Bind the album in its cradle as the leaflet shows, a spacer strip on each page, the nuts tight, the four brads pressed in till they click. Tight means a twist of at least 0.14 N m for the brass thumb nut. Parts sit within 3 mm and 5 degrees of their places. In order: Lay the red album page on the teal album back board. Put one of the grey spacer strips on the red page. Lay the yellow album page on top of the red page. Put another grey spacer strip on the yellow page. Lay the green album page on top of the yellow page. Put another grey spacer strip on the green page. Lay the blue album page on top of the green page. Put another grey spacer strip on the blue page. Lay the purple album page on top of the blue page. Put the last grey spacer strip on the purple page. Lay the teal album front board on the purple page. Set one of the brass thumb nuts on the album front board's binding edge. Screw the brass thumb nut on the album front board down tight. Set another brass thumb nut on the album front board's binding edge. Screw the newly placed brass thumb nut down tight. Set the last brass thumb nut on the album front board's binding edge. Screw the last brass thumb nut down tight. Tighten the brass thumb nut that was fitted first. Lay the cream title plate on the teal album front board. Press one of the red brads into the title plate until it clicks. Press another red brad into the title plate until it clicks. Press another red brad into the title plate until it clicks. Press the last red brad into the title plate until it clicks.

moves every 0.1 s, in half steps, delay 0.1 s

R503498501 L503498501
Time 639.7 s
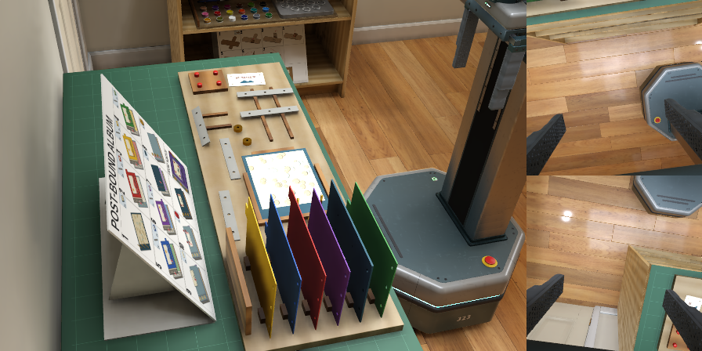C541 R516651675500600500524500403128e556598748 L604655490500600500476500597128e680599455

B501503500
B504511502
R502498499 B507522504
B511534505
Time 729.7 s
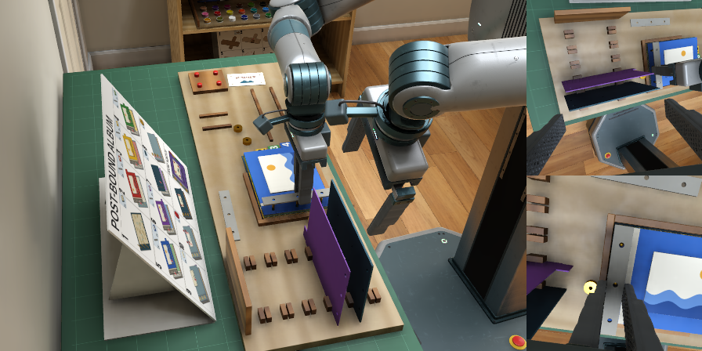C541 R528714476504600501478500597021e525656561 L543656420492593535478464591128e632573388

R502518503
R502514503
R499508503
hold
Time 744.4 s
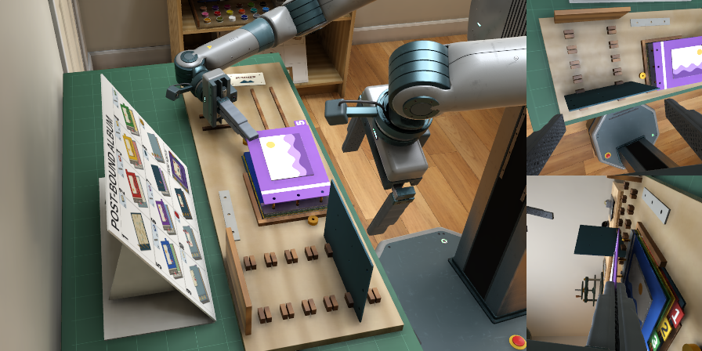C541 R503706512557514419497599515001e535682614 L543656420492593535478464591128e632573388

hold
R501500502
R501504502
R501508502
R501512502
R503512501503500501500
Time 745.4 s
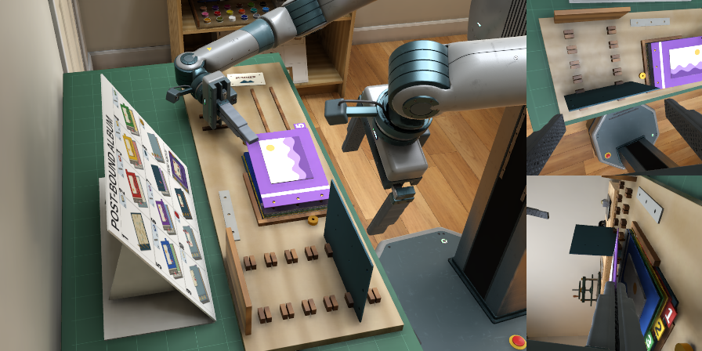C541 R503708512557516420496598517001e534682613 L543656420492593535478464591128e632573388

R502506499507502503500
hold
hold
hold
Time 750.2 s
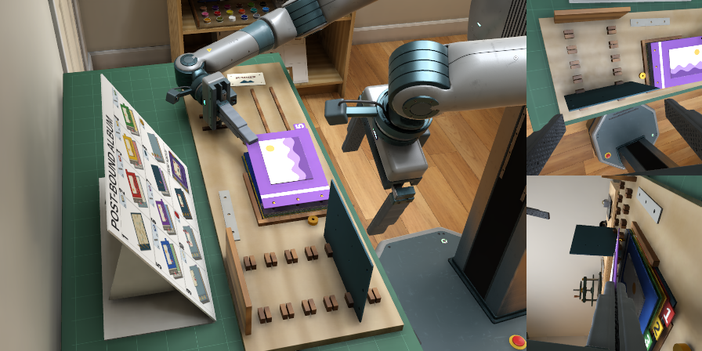C541 R503709512557515419497599517001e535682613 L543656420492593535478464591128e632573388

hold
hold
R503498501
R503498501500500500500
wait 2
R503498501503500501500
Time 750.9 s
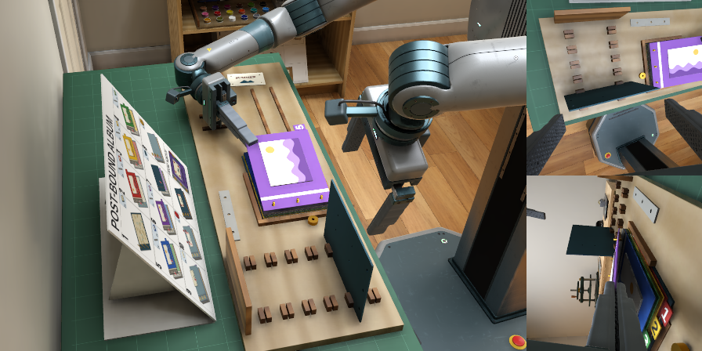C541 R503709512557517420496598518001e534682613 L543656420492593535478464591128e632573388

R503500501
R503500501503500501500
R503502501503500501500
hold
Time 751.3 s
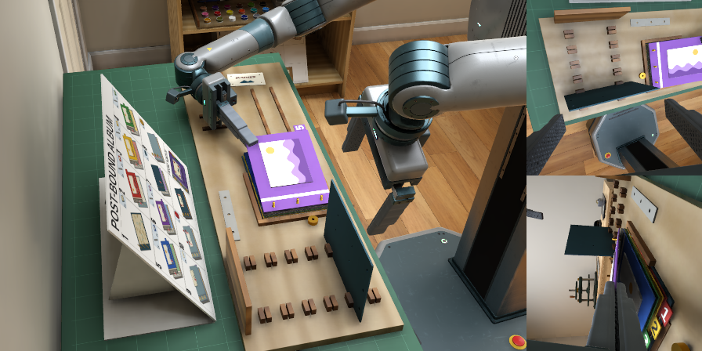C541 R503710512557518420496598519001e534682613 L543656420492593535478464591128e632573388

hold
hold
R504498502500500500519
hold
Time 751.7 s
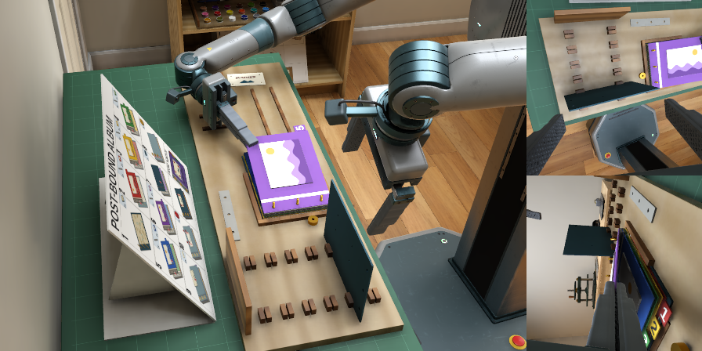C541 R503710512557519420496598520005e534682613 L543656420492593535478464591128e632573388

hold
R501498502
R501500502501500502500
R499504506508498512500
R497512514516498523500
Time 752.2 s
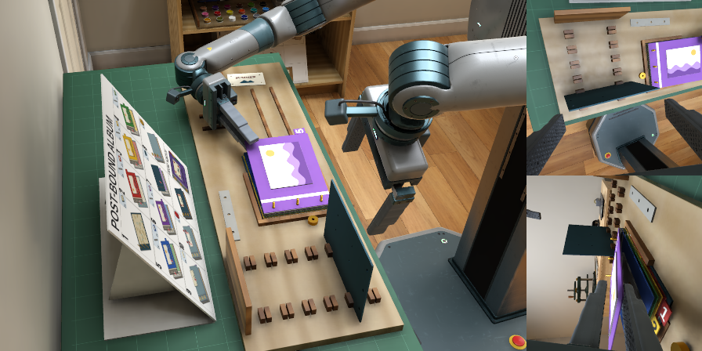C541 R503710512557520420495598521020e534681613 L543656420492593535478464591128e632573388

R489518527525496534500
R484520540529496538500
R478512549525496534500
R477502547521492527514
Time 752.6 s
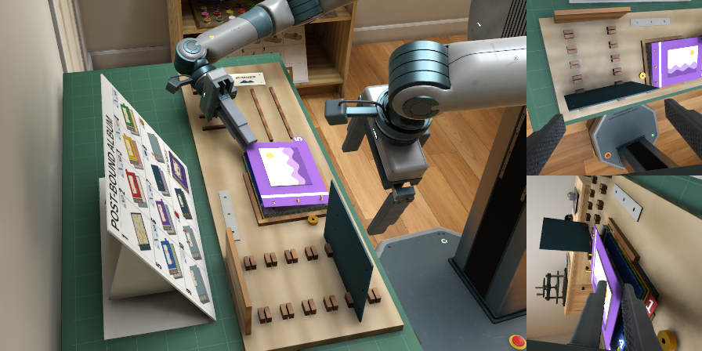C541 R501713517553541426477591534020e532675619 L543656420492593535478464591128e632573388

R479490515519480531500
R486480476520466540500
R490474436522454550500
R493472415522446557500
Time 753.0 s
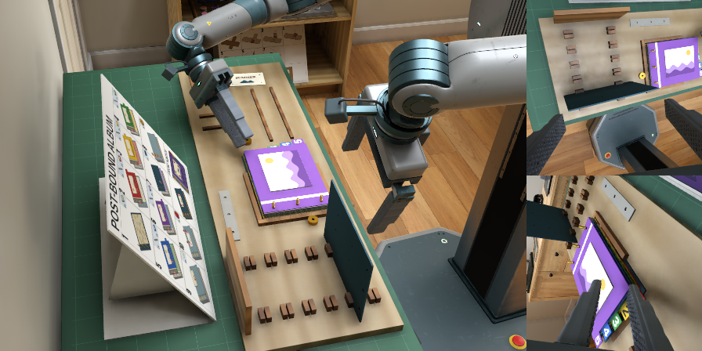C541 R498711516553559439454581538034e526667614 L543656420492593535478464591128e632573388

R493478405525442561500
R491488402526440562500
R488502401526440562500
R486514401525440565500
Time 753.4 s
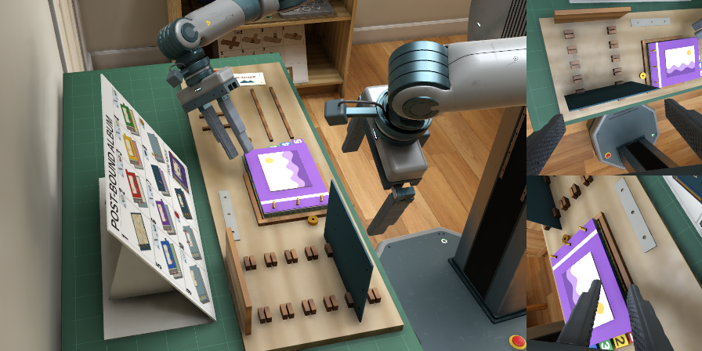C541 R496710500545582464421555526034e519655591 L543656420492593535478464591128e632573388

R484522402525438565500
R483526400524440564500
R481526401525442561500
R481524409522446557500
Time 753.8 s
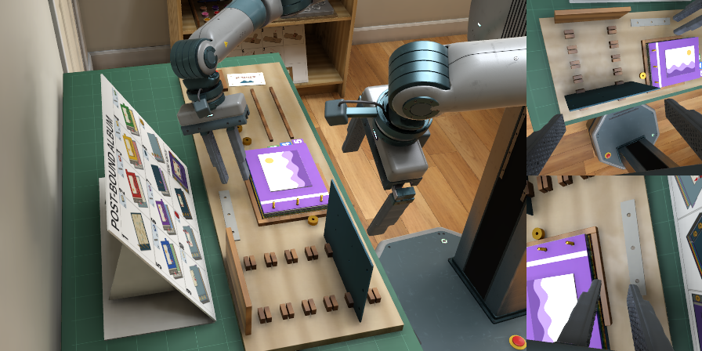C541 R493714484523597488403523501034e520646566 L543656420492593535478464591128e632573388

R485516425518456548500
R487510446513466537500
R494506470
hold
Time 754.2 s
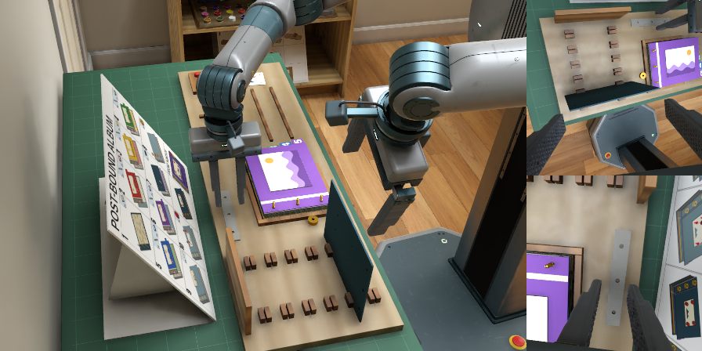C541 R491716473502600500402502481034e525642551 L543656420492593535478464591128e632573388

hold
hold
hold
hold
R502512503
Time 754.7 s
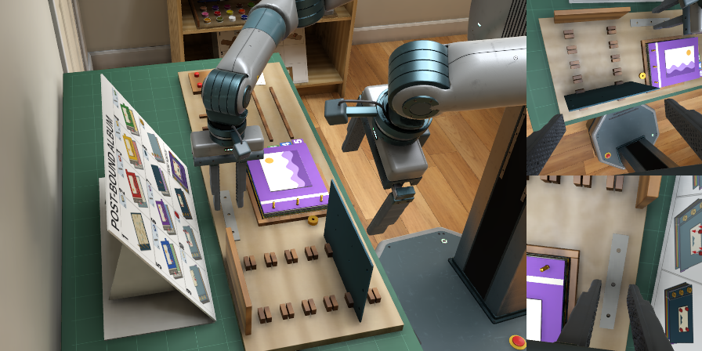C541 R491717473500600500402500480034e525642551 L543656420492593535478464591128e632573388

R503526505
R503538505
R503540505
R503530505
